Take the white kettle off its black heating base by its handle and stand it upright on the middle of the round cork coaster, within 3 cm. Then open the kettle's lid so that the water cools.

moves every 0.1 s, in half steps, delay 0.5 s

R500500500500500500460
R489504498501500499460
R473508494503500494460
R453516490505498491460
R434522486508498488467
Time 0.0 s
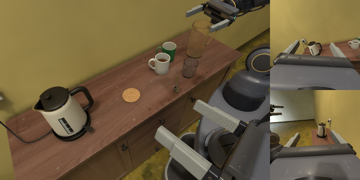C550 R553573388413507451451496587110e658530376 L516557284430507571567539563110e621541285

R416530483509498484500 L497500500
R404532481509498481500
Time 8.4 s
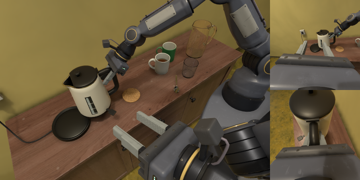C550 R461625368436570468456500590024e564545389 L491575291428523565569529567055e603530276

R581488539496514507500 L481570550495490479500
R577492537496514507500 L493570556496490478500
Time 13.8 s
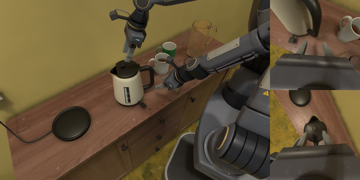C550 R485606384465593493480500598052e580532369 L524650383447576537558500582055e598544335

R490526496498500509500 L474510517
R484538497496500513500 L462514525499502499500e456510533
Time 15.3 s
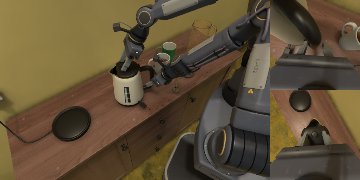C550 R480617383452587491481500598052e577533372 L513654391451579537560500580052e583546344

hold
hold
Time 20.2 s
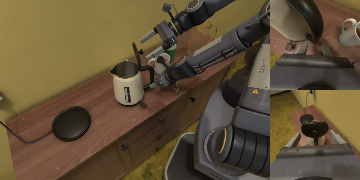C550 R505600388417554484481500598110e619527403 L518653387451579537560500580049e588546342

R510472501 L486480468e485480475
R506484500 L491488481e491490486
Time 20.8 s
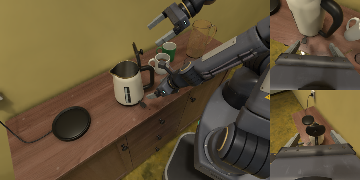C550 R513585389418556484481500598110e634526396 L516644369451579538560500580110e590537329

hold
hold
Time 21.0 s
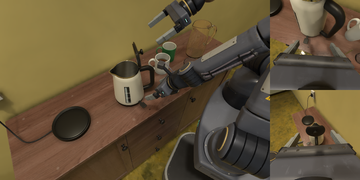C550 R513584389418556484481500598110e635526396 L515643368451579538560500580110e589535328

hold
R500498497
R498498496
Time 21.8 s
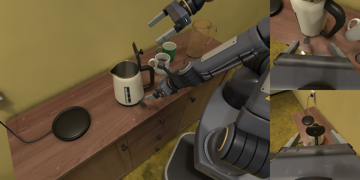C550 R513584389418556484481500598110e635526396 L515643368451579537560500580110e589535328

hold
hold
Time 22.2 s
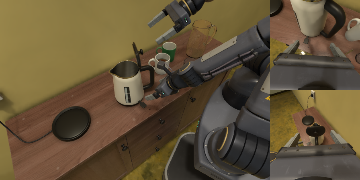C550 R513584389418556484481500598110e635526396 L515643368451579537560500580110e589535328

hold
hold
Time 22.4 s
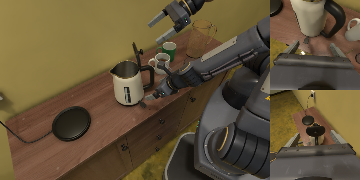C550 R513584389418556484481500598110e635526396 L515643368451579537560500580110e589535328

hold
hold
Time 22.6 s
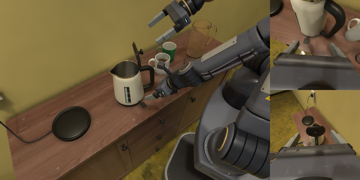C550 R513584389418556484481500598110e635526396 L515643368451579537560500580110e589535328

done
